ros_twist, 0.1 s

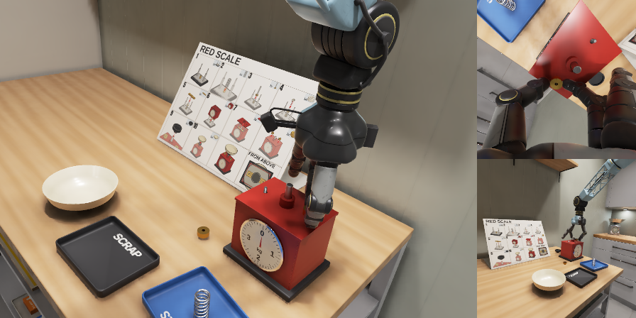R 602 -515 156, 0 1 -100, 98 21 0, 22, tips 0 -25 176, 30 107 171, 0 21 177, -30 107 170. Camera 72 -541 514, 84 25 -49, 34 -94 9

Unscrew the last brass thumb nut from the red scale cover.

twist: {linear: {x: 0.000, y: 0.000, z: 0.000}, angular: {x: 0.01, y: -0.01, z: -1.82}}
gripper: {position: 0.025}
thumb: {thumb_x: 0.000, thumb_y: 0.000, thumb_z: 0.000}
index: {index_x: 0.000, index_y: 0.000, index_z: 0.000}
middle: {middle_x: 0.000, middle_y: 0.000, middle_z: 0.000}
ring: {ring_x: 0.000, ring_y: 0.000, ring_z: 0.000}
